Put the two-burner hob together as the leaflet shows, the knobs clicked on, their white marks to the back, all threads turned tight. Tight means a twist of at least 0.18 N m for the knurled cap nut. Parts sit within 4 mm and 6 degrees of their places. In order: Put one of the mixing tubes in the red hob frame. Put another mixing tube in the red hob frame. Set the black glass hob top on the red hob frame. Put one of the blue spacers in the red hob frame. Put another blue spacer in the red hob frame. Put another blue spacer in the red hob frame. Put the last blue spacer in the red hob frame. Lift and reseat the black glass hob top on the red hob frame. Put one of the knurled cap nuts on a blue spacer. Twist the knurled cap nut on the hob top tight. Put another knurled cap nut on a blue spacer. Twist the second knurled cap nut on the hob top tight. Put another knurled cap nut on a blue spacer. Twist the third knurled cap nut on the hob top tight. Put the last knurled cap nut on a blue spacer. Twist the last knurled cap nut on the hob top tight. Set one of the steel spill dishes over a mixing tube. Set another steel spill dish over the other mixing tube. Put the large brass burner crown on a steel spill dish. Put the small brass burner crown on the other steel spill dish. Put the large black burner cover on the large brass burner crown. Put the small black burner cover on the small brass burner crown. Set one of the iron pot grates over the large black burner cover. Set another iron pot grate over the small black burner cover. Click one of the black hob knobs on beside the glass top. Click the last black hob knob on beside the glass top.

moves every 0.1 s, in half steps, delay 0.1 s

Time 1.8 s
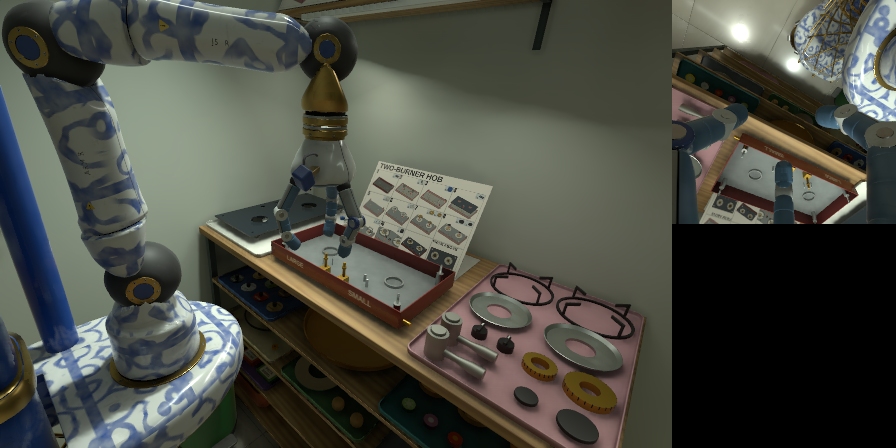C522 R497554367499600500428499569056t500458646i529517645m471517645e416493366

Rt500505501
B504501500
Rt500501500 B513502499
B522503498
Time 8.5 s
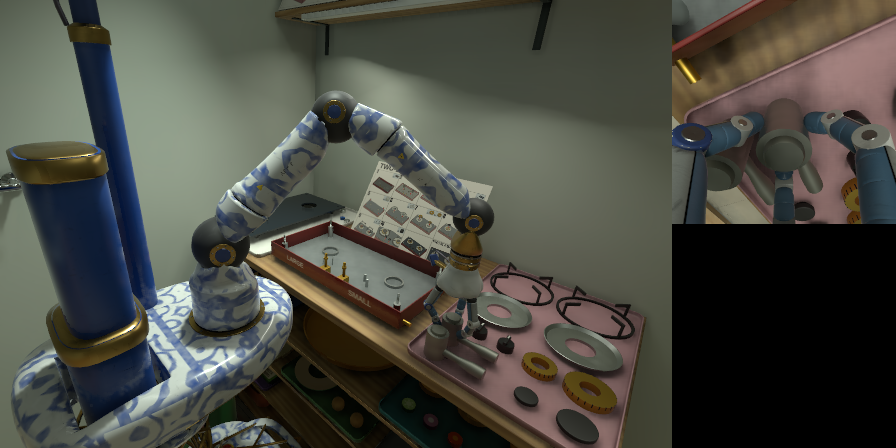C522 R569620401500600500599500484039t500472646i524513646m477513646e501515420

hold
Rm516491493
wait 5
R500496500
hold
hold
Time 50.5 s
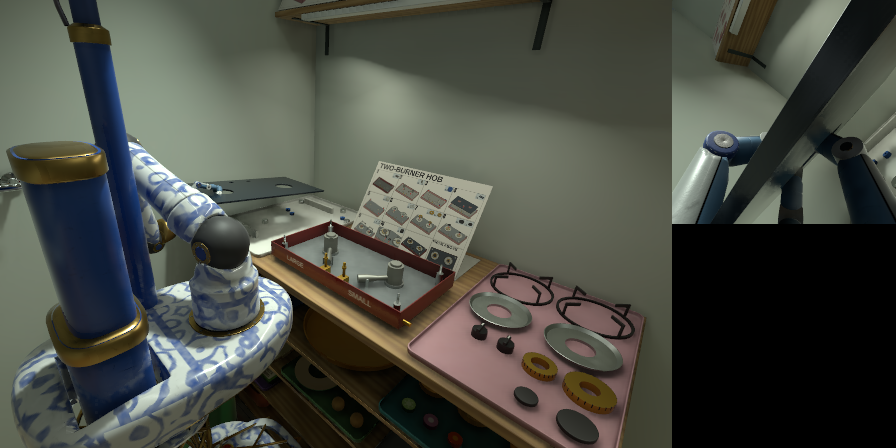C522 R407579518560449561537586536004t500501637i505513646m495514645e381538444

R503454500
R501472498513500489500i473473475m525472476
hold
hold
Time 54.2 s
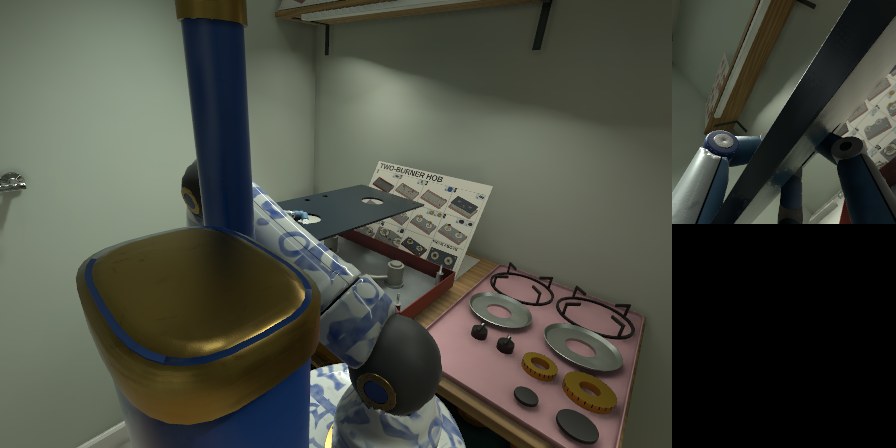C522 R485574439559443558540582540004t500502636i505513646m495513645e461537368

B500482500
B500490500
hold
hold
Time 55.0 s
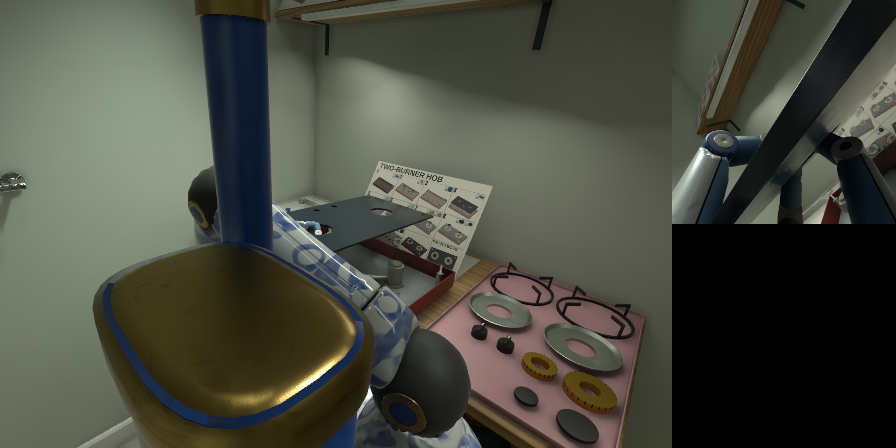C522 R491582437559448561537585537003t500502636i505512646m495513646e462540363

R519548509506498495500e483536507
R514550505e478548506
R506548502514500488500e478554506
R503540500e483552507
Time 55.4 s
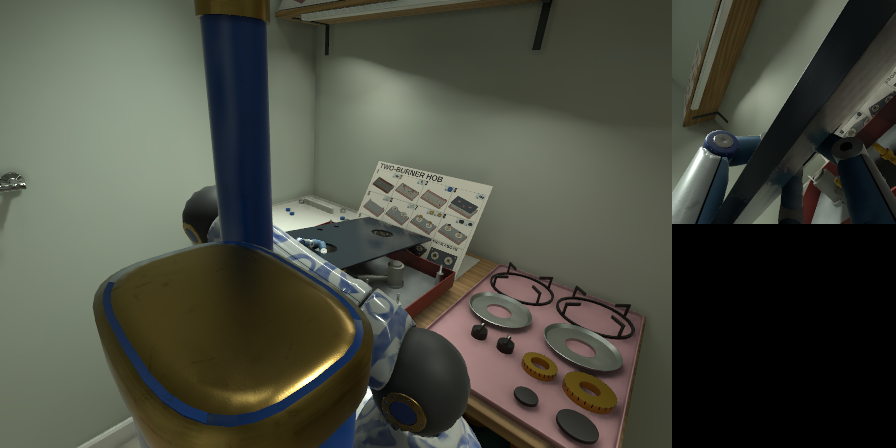C522 R494596438559451564535587535004t500501637i505513646m496514645e459549365

R503528500517502487500e488542506
R503518500e492530504
R502514501513500489500e493520500
R503514502510500493500e494514498
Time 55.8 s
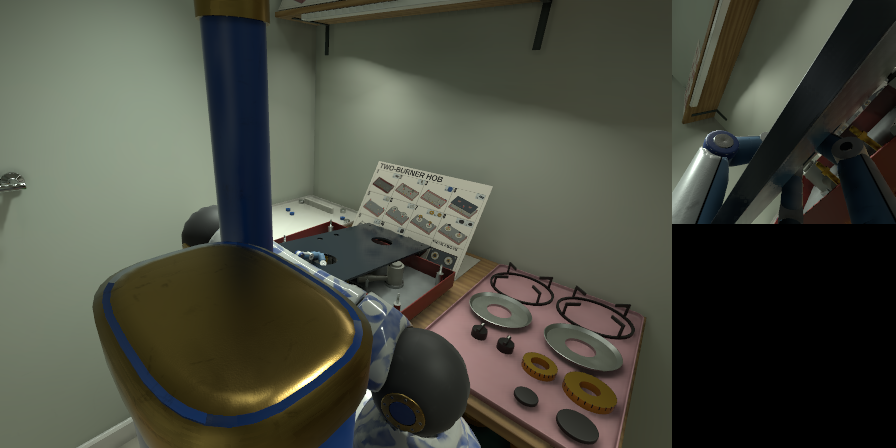C522 R494601438559450563535587535002t500501637i505512646m496512645e457556367

R502516501508500496500e494512495
R502516501507500497500i472476475m527476476e493508493
R502514501503500500500e494496488
R500512500498500503500i471480476m527479477e498480489
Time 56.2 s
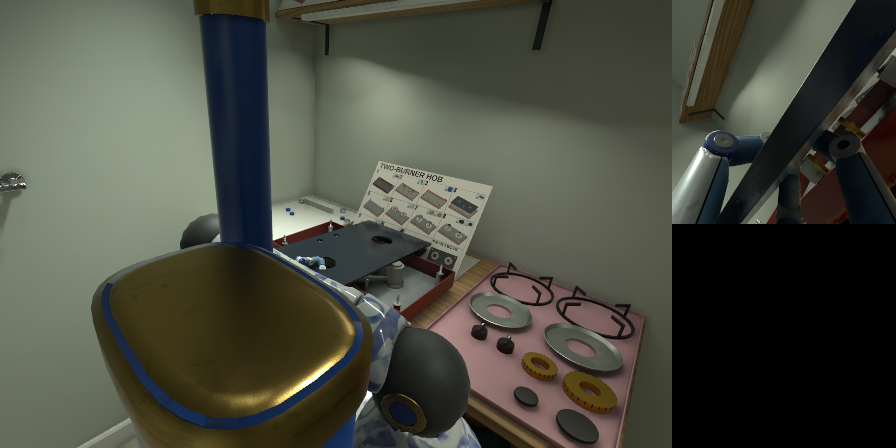C522 R494605438560452564533588534000t500500638i506508646m496509645e456559366

R501510498493500510500t500506496m527481477e504460488
R500516497475500524500t500505497i477486483m521486484e511448491
R498516499476502522500t500503498i492496495m508496495e511450491
R500508500486500512500t500501499i500502500m500503500
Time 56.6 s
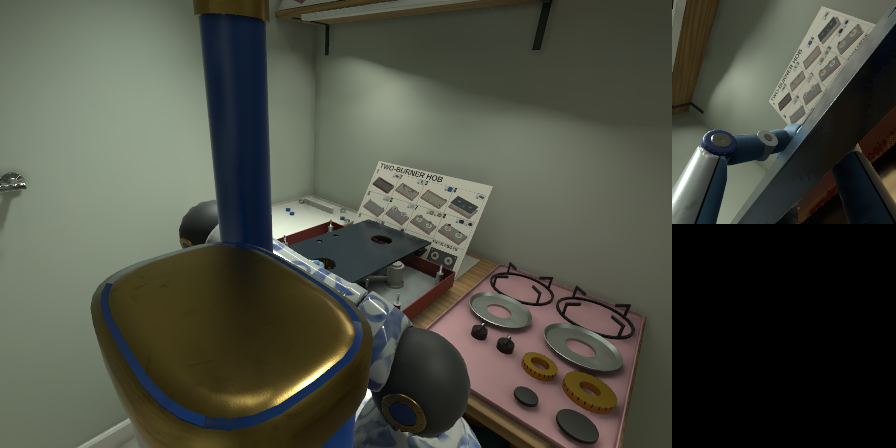C522 R494608438566470569521595522000t500498639i506505646m495506646e458551365

R500504500491500509500t500491503i508505500m492505500
R501502498494500508500t500480506i513506500m487506500
R500502500495500506500t500474507i517507500m483507501
R500502500494500505500
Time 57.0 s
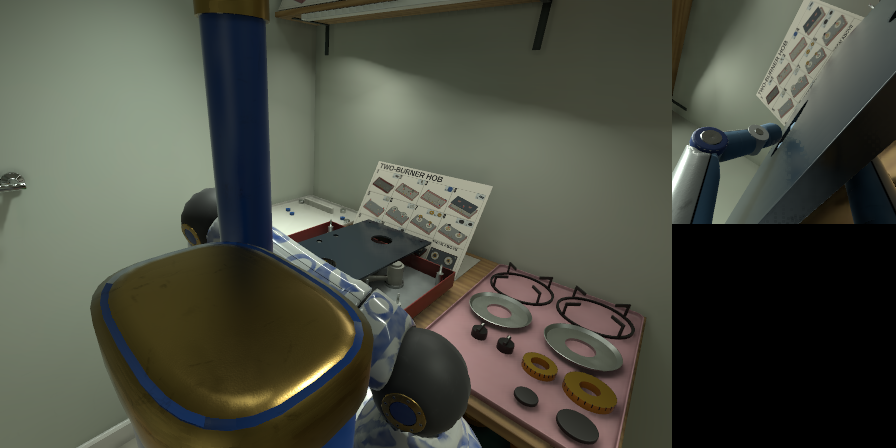C522 R494609438567477570516597517024t500480644i517511646m484512646e460547365

R500502500494500505500t500492502
R502500501494500505500m496501500
R502500501494500505500
R500500500494500505500
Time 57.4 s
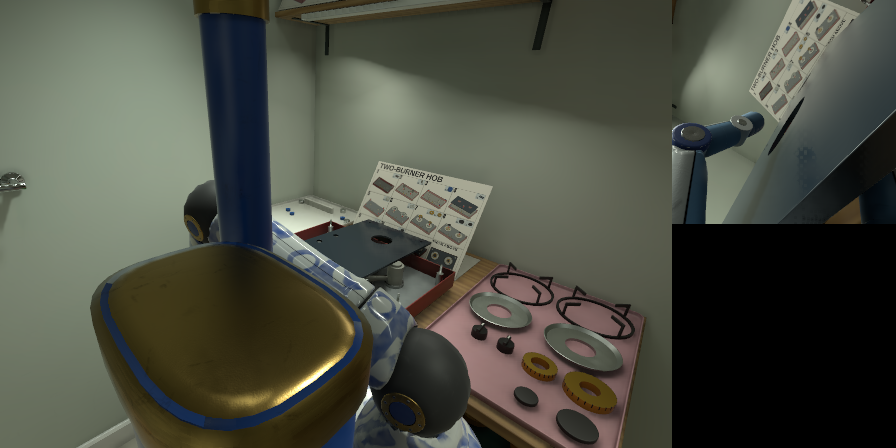C522 R494610438568484571511599511041t500472646i525514647m475515647e461544365

R500502497494500505500
R500502497495500506500
R496504495494500508500
R491504491493500507500
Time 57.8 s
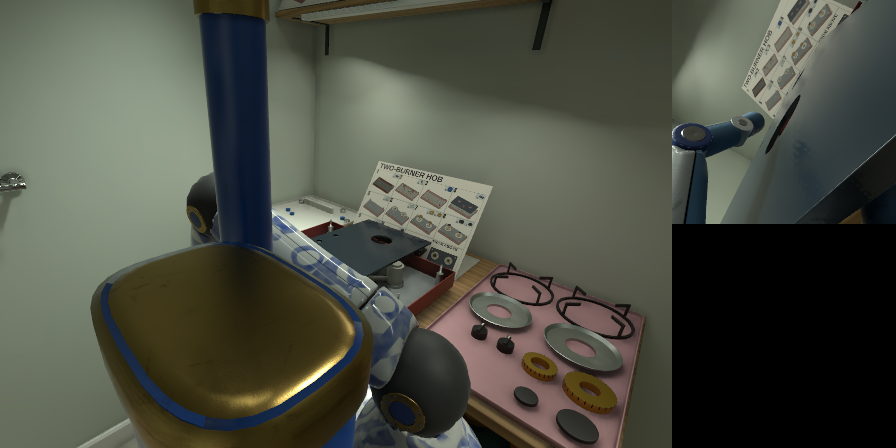C522 R494611438569490572507599508041t500472646i525514647m475515647e462540364

R481502481495500504500
R468500469496500502500
R457496457498502503500e501488491
R449494448498502503500e505488494
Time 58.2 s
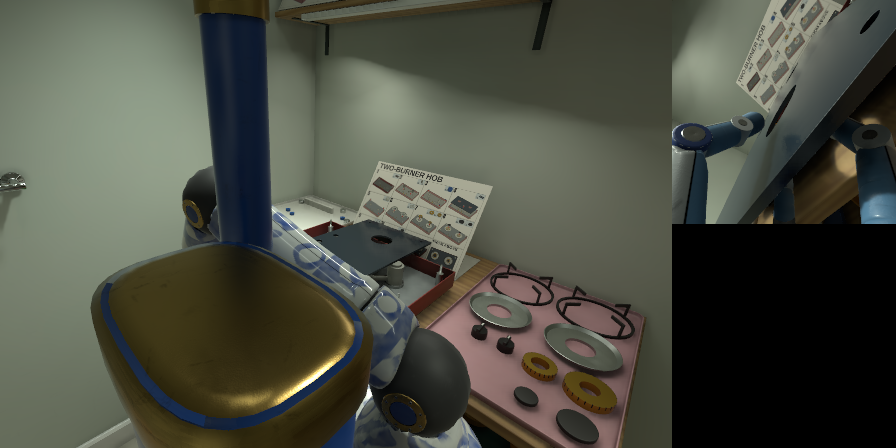C522 R485611429569495572504600504041t500472646i525514647m475515647e462538362

R447496447498500503500e504492498
R447496447498500503500e501494496
R457496457e500498497
R468498469499500502500e501504506
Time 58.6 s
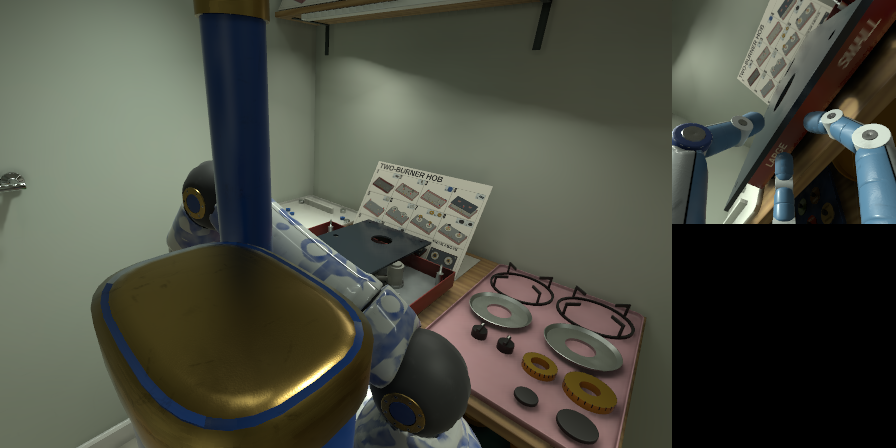C522 R476610420569498572502600502041t500472646i525514647m475515647e463536361

R485498484e503502507
hold
R500500500
hold
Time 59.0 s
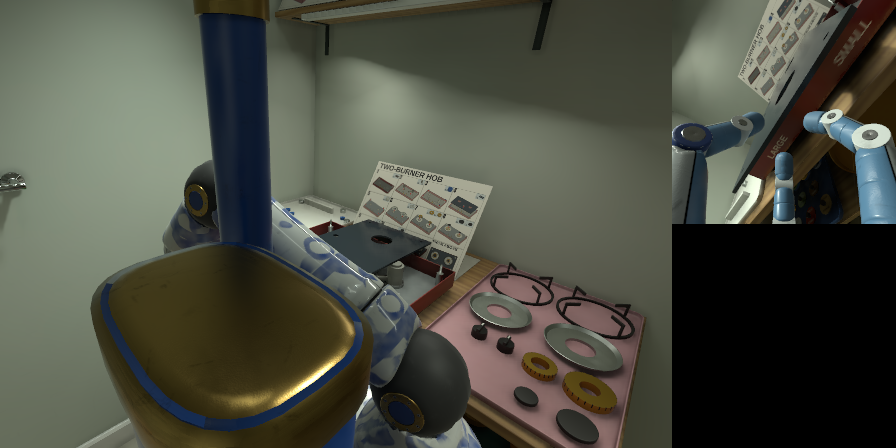C522 R473610418569498572501600501041t500472646i525514647m475515647e463536361

hold
hold
hold
R501498498
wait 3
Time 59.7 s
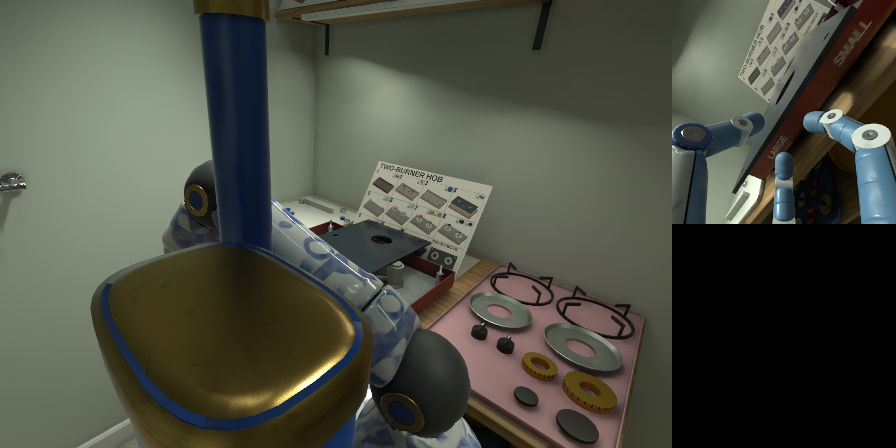C522 R474610417569498572501600502041t500472646i525514647m475515647e463536361

R498494499494500505500
R498488499487500511500
R500482497483500517500
R500478497479500522500
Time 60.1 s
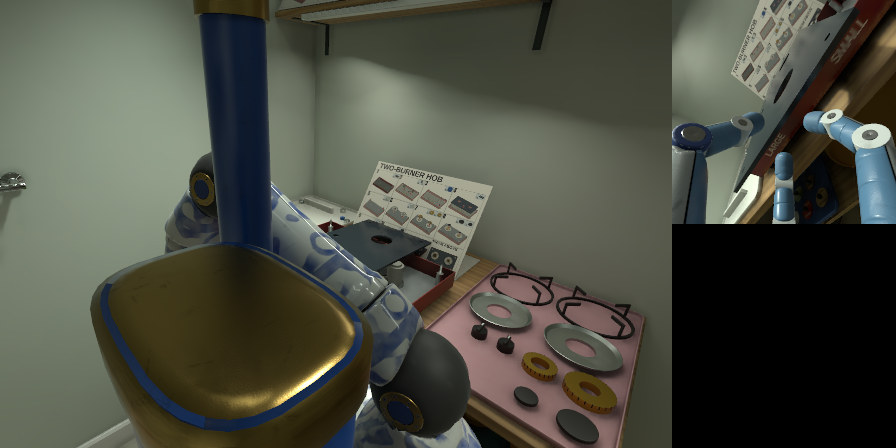C522 R473608417569510572493600493041t500472646i525514647m475515647e468530361

R500476497475502524500
R500476497475502524500
R498476499475500524500
R500474500475500524500
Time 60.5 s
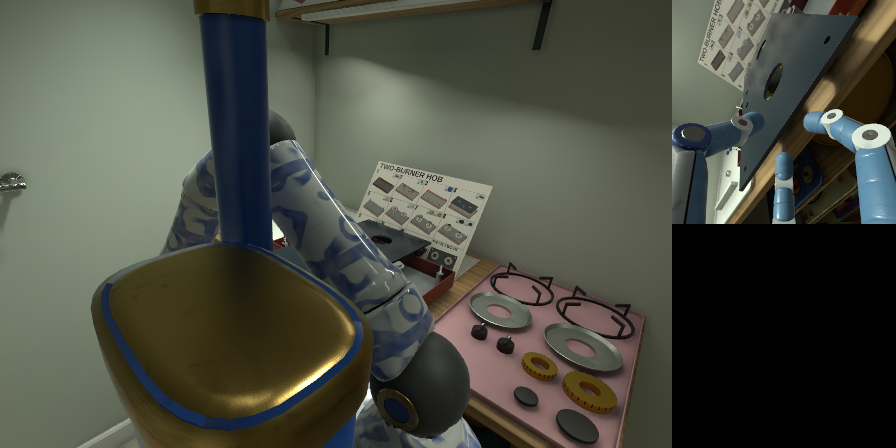C522 R472603416565535567475594475041t500472646i525514647m475515647e480516359

R503476500475500524500
R504478501475502524500
R505480504472502524500
R505482506474500526500
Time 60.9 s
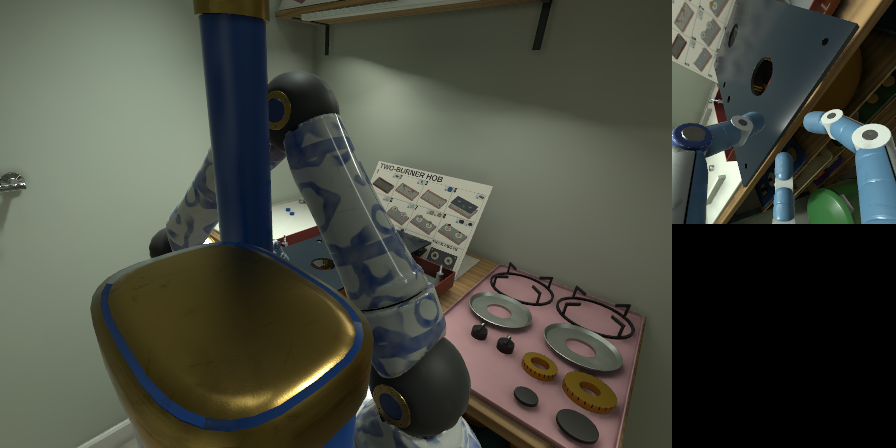C522 R473599416557559558459581458041t500472646i525514647m475515647e493507356

R507484507475500524500t500499500
R508486506475500524500
R510488507475500524500
R510488507475500524500
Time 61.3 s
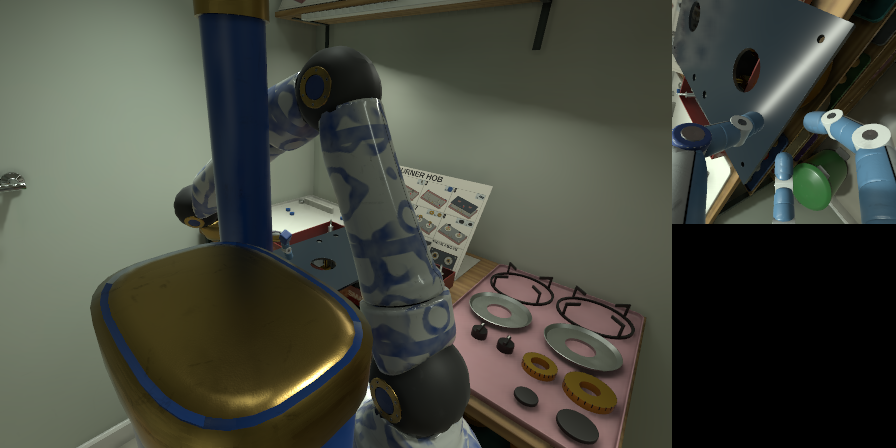C522 R474596418542580543444560443042t500471646i525514647m475515647e504501353

R510490510475500524500
R512490511474502526500
R515492511472502524500
R513492512475500524500
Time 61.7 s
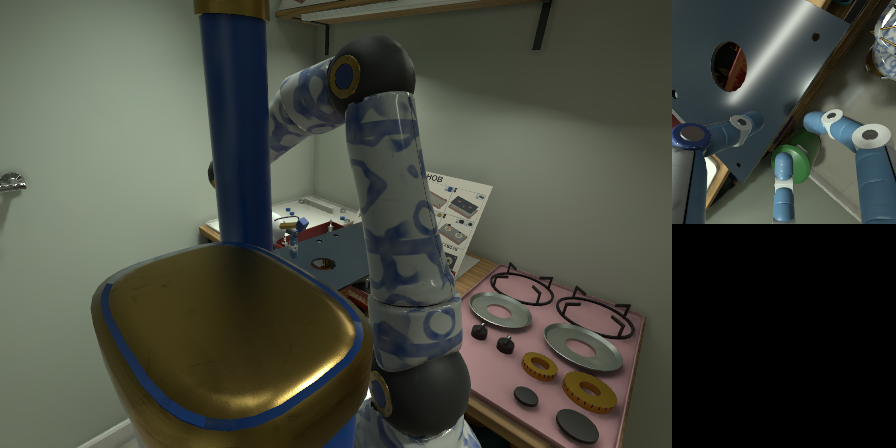C522 R476595419527592527435539435042t500471646i525514647m475515647e512499352

R513494512475500524500
R513494512475500524500
R513496512476500522500
R512494511478500521500
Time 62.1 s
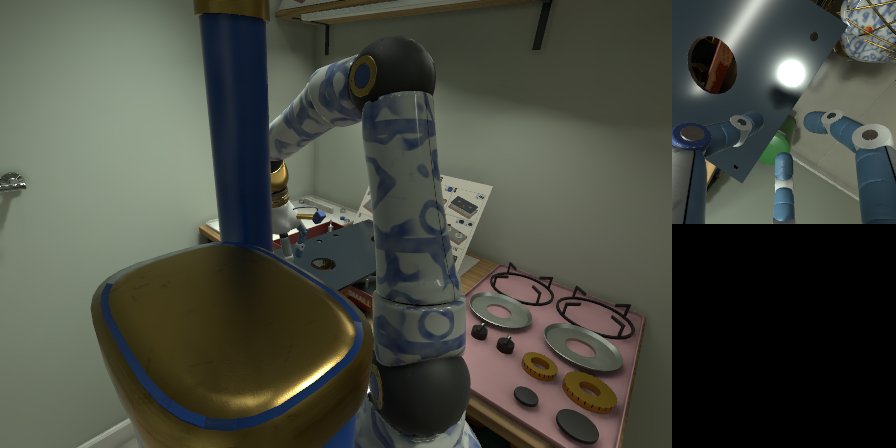C522 R478594422510599510430514430042t500471646i525514647m475515647e517499355

R509494509483500517500
R506498505488500513500
R503500502
hold
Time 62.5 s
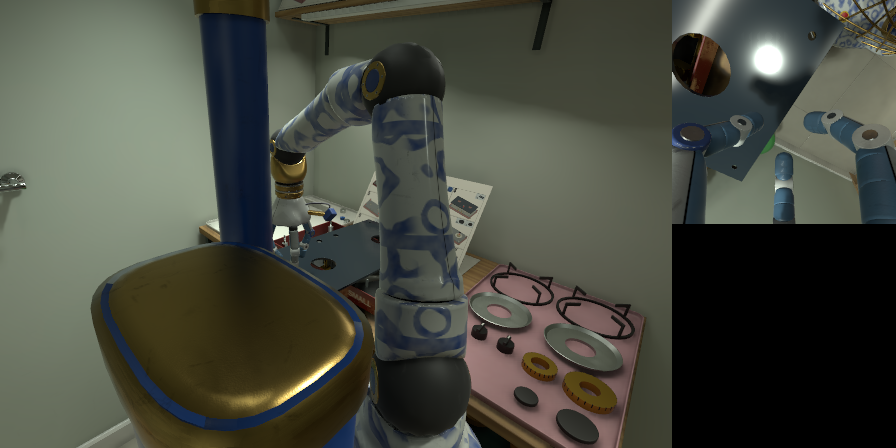C522 R479593423500600500430500429042t500471646i525514647m475515647e520500358

hold
hold
B500502500
B500506500
B500511500
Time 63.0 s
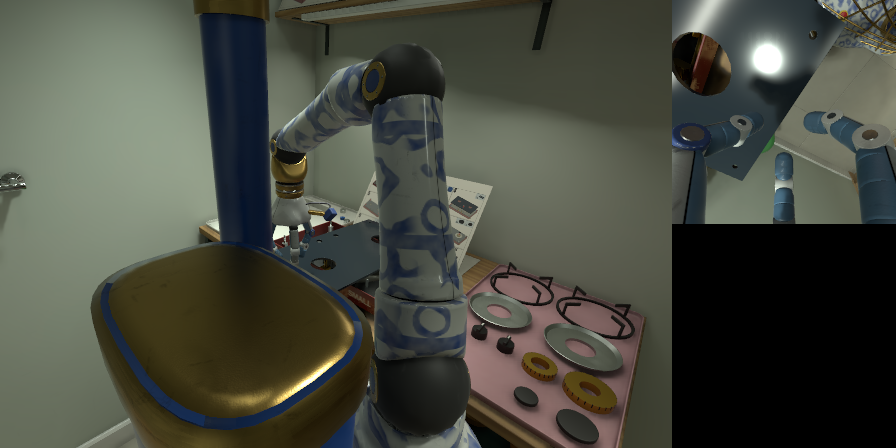C522 R478593424500600500430500429042t500471646i525514647m475515647e519500359

B500515500
B500519500
B500523501
B500527501
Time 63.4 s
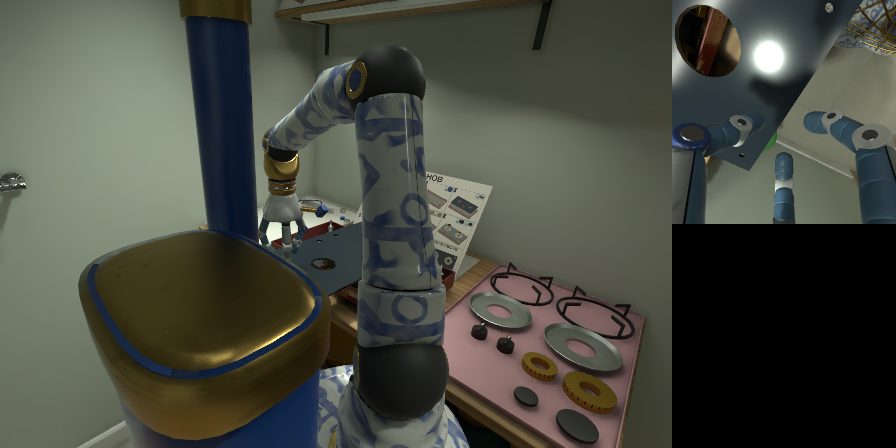C522 R472593429500600500430500429042t500471646i525514647m475515647e513500365

B500531500
B500535500
B500538501
B500541501
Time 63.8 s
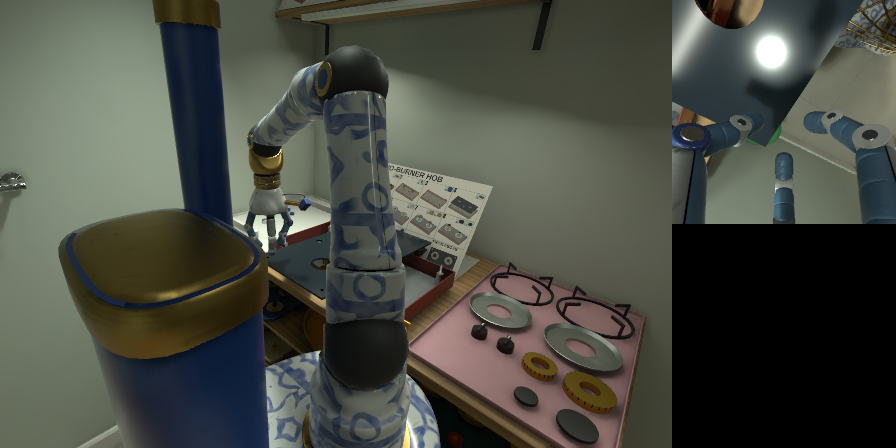C522 R461593440500600500430500429042t500471646i525514647m475515647e502500376

B501542500
B501544500
B500546501
B500548501
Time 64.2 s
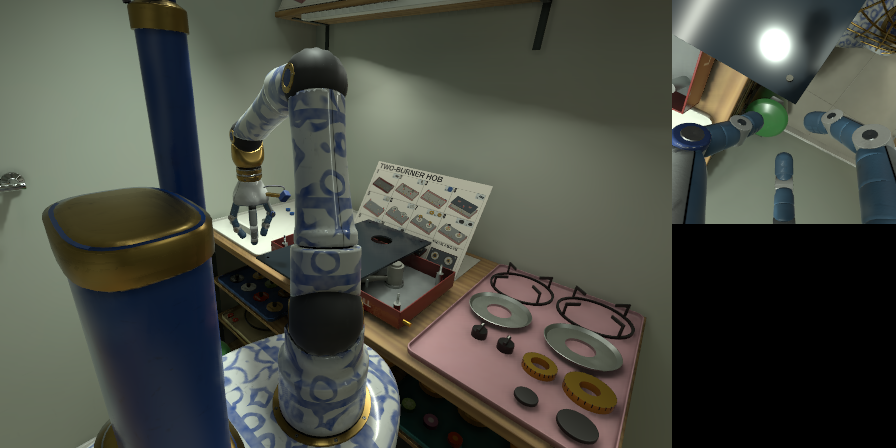C522 R447593454500600500430500429042t500471646i525514647m475515647e489500390

B500549500
B500548500
B500548501
B500548501
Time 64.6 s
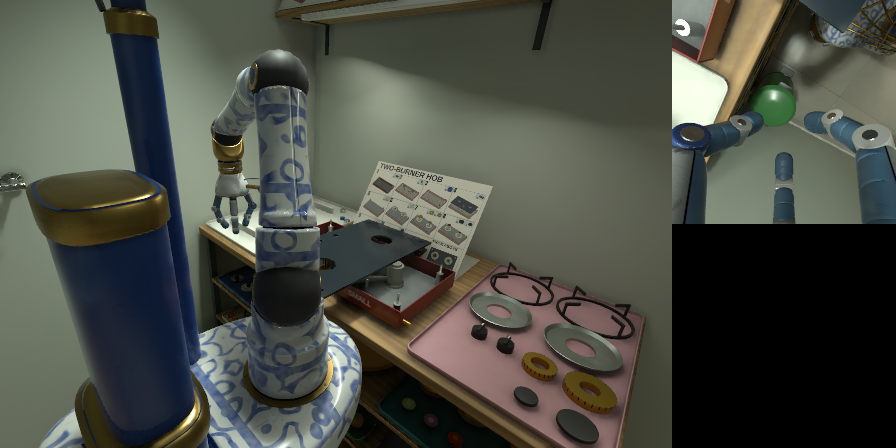C522 R432593470500600500430500429042t500471646i525514647m475515647e473500405

B501548501
B501546501
B500544500
B500542500
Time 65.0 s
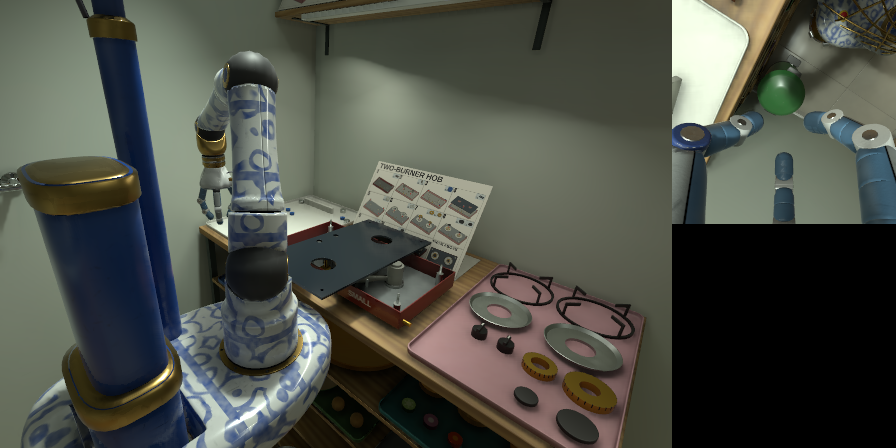C522 R415593486500600500430500429042t500471646i525514647m475515647e459500420

B500539501
B500537501
B500533500
B500530500
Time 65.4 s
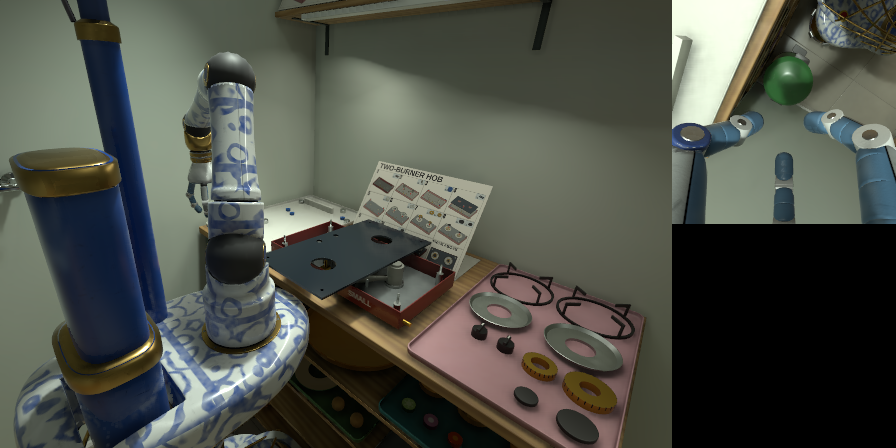C522 R405593496500600500430500428042t500471646i525514647m475515647e447500432

B500527500
B500522500
B500518501
B500514501
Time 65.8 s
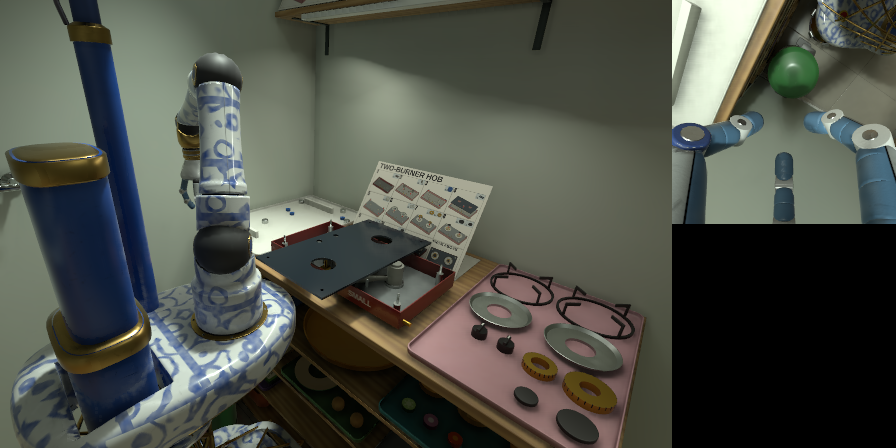C522 R397593504500600500430500428042t500471646i525514647m475515647e440500439

B500509500
B500505500
R501498498
hold
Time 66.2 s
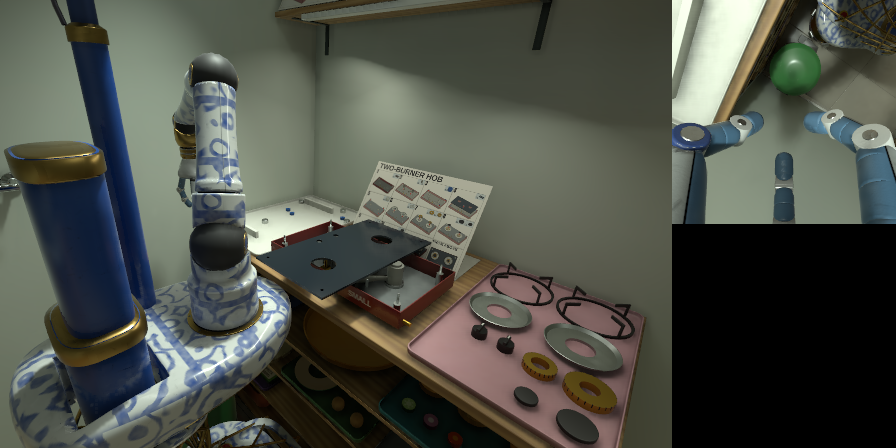C522 R396593505500600500430500428042t500471646i525514647m475515647e438500441

hold
R505482504500502500500t500497500i503502500m497501500
R512468511500508500500t500492500i508504500m493504500
R530490527500526500500t500487500i512507500m488507500
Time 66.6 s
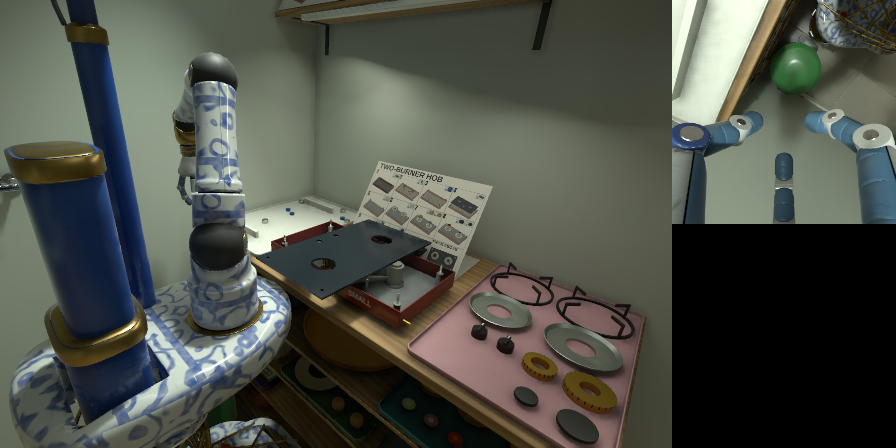C522 R397589506500600501428500430048t500468646i527516647m473516647e438500440

R545522543500546500500t500484500i515509500m485509500
R552538550500552500500t500484500i514508500m486508500
R556540553502554501500
R556540553502554501500
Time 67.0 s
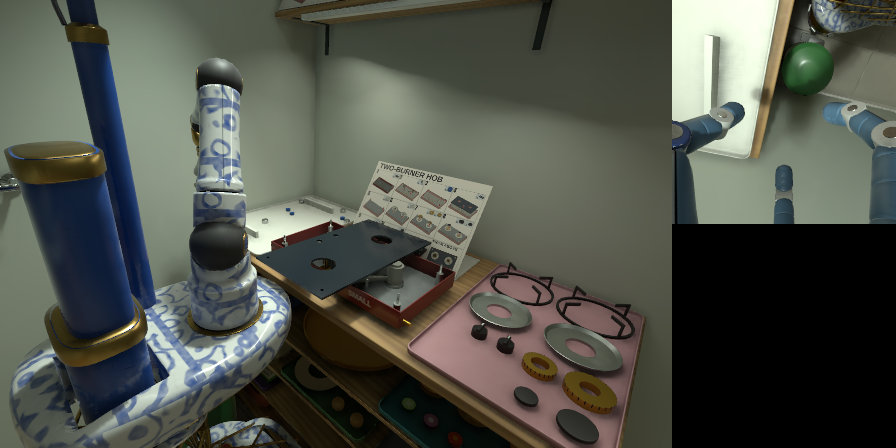C522 R408596517500600500408500462084t500449647i543525647m457525647e440503447

R557542551500552500500
R556542553500552500500
R554540552503554500500
R552540548503552500500
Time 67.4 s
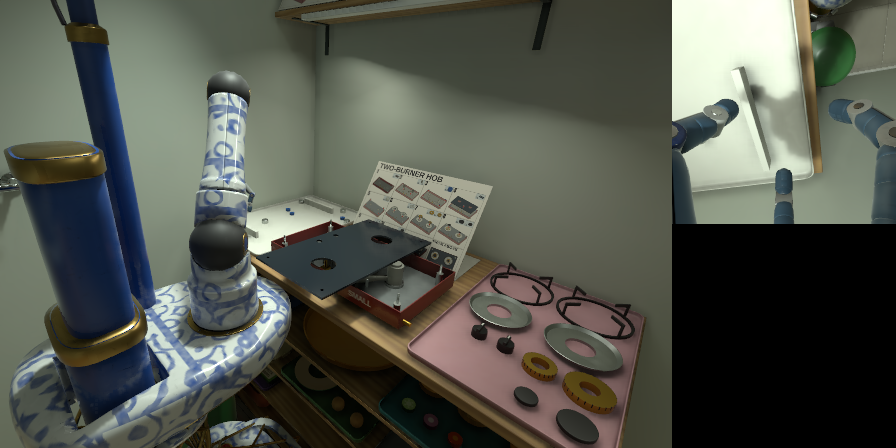C522 R420606528500600499400500503088t500448647i545526647m455526647e442510457

R544540542503548500500
R529538528502530501500
R517532515
R508518506
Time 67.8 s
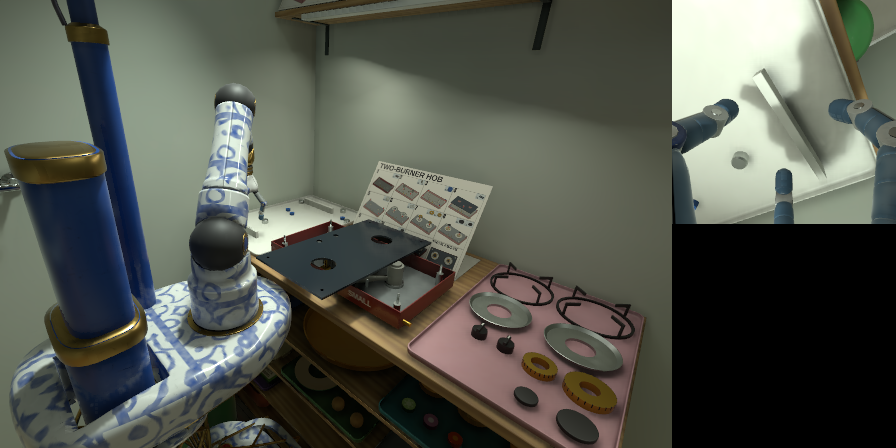C522 R427614535499600500403499526088t500448647i545526647m455526647e443515463

R502504501501500498500
hold
hold
hold
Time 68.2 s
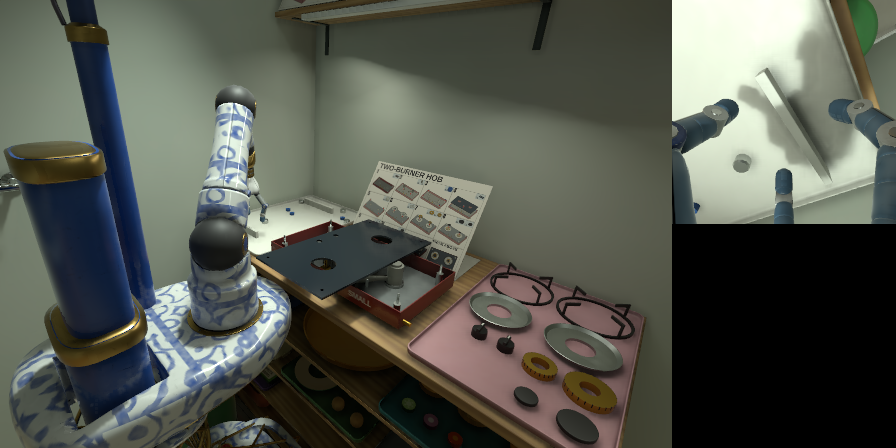C522 R428615535500600500403500526088t500448647i545526647m455526647e443515463

hold
R498500499
hold
hold
R500500500
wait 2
R496518499
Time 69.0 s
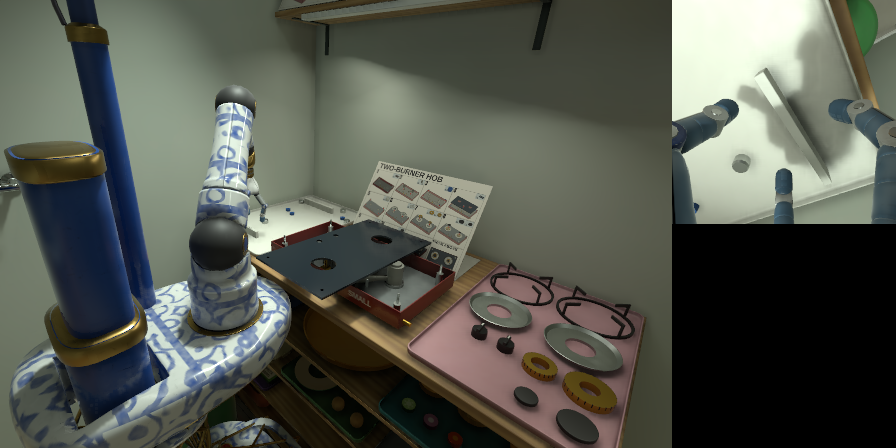C522 R427615535500600500403500526088t500448647i545526647m455526647e442515463

R491536499
R491538499
R494532498
R497528498
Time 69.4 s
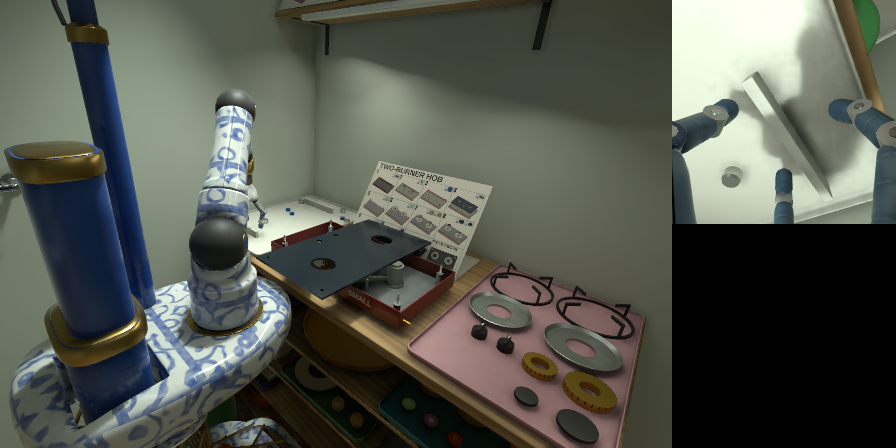C522 R426623535500600500403500526088t500448647i545526647m455526647e442518466

R498524499
R495514494
R489504487
R486498485
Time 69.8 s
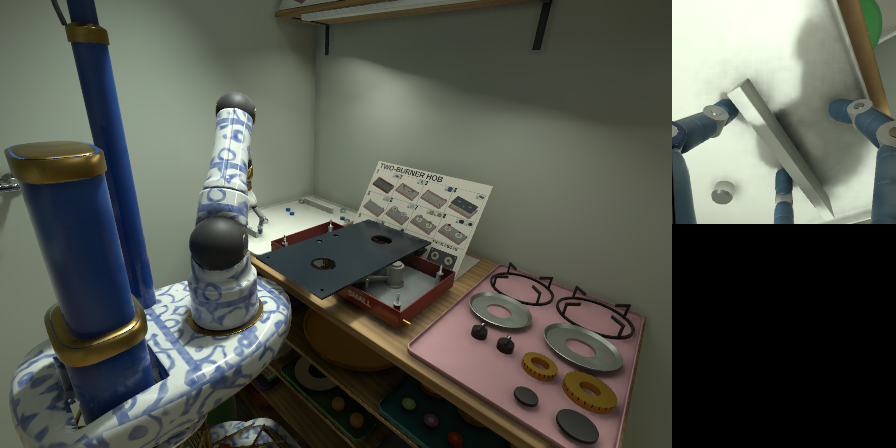C522 R424626533500600500403500526088t500448647i545526647m455526647e441519467

R484498481500498500500
R474500471
R465500463m501501500e478482479
R463500459m501502499
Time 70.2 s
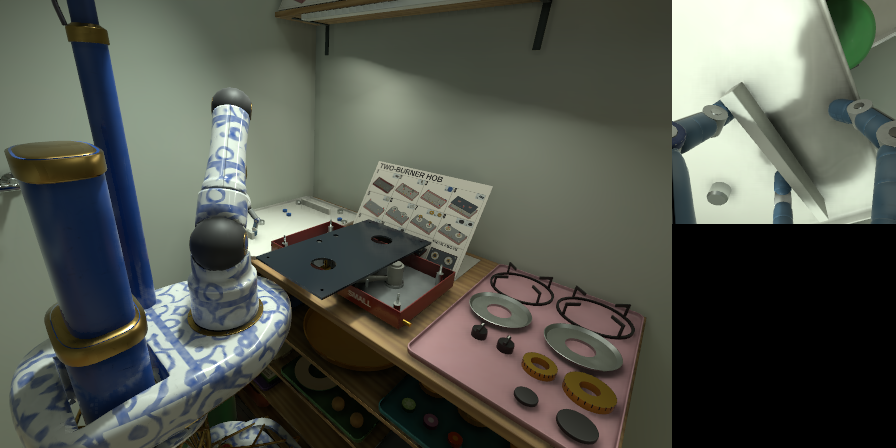C522 R419626528500600500403500525089t500447647i545526647m454525647e438516464

R462498457t500501500
R463500459
R463500459m501502500
R463498459
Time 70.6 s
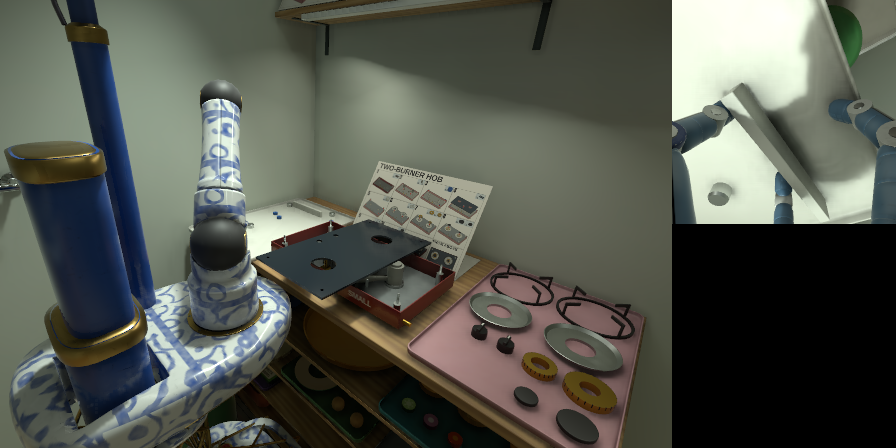C522 R411626518501600500403500525089t500447647i545526647m454526646e434512459

R463498459499500502500
R462500460
R463500459
R462500457
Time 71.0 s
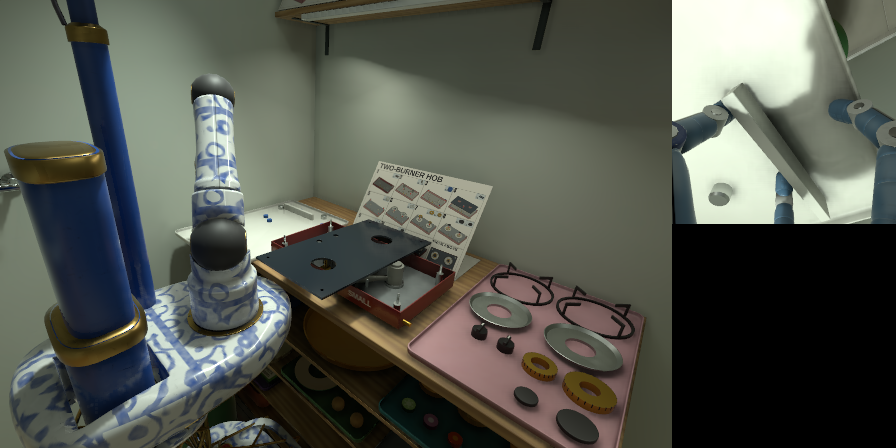C522 R403626509500600500403500525089t500448647i545526647m454527646e431509454

R463500459m502500500
R467500461
R470500466m502500501
R483498483
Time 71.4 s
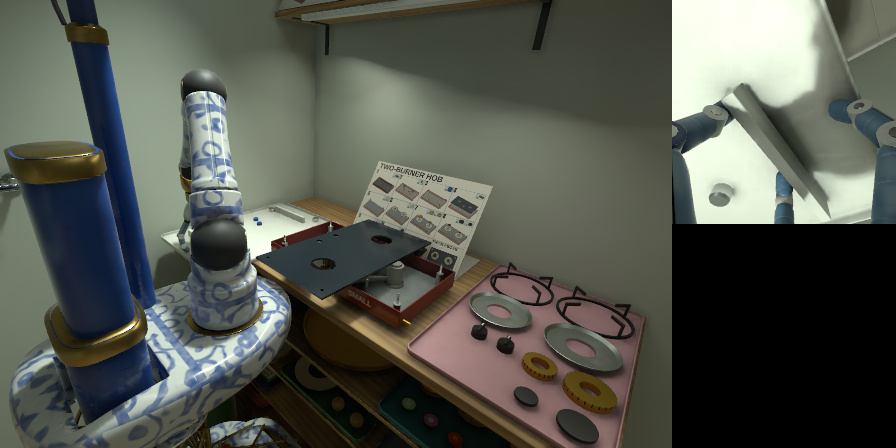C522 R395626501500600500403500525088t500448647i545526647m455527646e428507451

R496494495
R502478501m501500500
R502462501m500500499
R503456500
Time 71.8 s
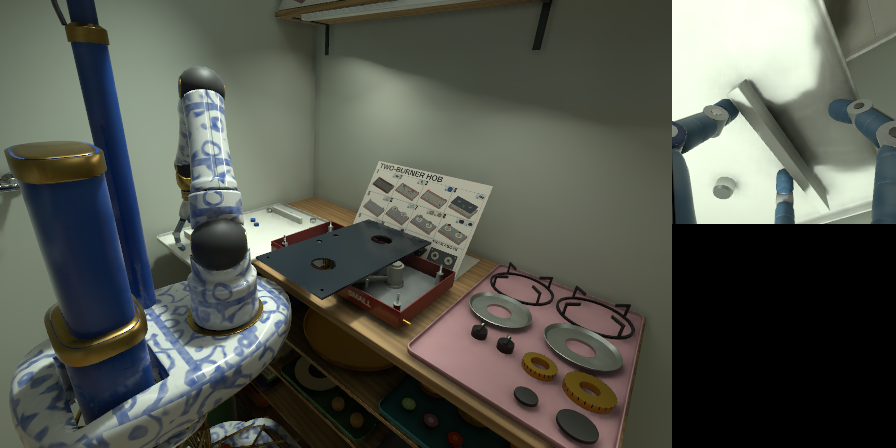C522 R395620500500600500403500525087t500448647i545526647m456527647e429505448

R502460501m499500500
R502476501
R500494500500500500500
hold
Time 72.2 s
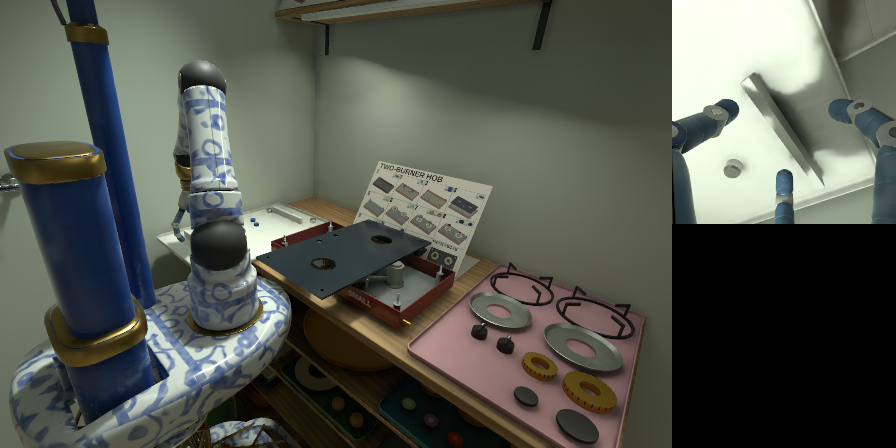C522 R395616500500600500403500525088t500448647i545526647m455527647e430504445

hold
R506480502t500503500i498499500m502498500
R514462508t500508500i493496500m507495500
R542470521t500512500i490494500m510494500
R569488535500498500500t500512500i490494500m510494500
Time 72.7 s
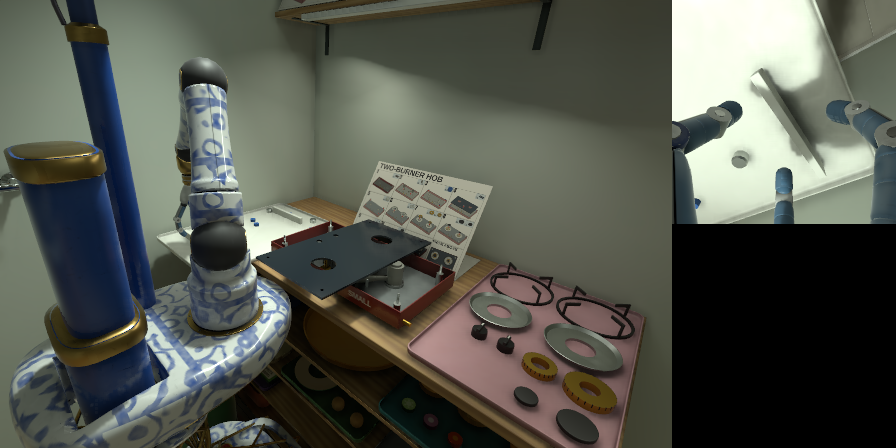C522 R399611502500600500403500525075t500455647i539523647m460523647e433502443

R583498543500496500500t500512500i489494500m511494500
R587502543t500512500i489494500m511494500
R587504543498498499500t500512500i489494500m511494500
R589504545500496497500t500511500i490494500m511494500e522510521
